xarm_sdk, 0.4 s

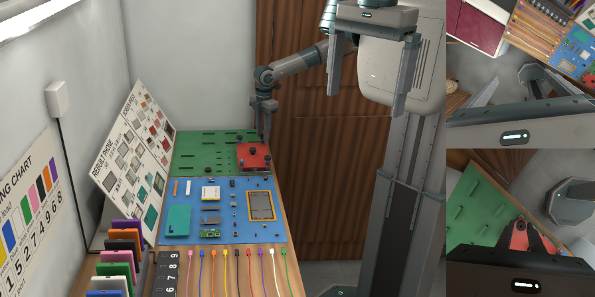R 39 -598 71, 0 0 -100, 5 100 0, 35. L 500 152 562, 0 0 -100, 0 -100 0, 128. Base. Camera 1152 577 843, -54 -70 -46, -79 62 -2
right.set_servo_cartesian([39.1, -598.4, 71.2, 179.9, 0.0, 177.3])
right.set_gripper_position(233)
left.set_servo_cartesian([499.6, 152.2, 562.5, -180.0, 0.1, 0.0])
left.set_gripper_position(850)
base.move(0.0, 0.0, 0.0)

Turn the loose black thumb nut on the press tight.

right.set_servo_cartesian([38.5, -598.1, 71.2, 179.9, -0.1, 234.8])
left.set_servo_cartesian([499.6, 152.4, 562.1, -180.0, 0.1, 0.1])
base.move(-0.1, 0.0, 0.0)
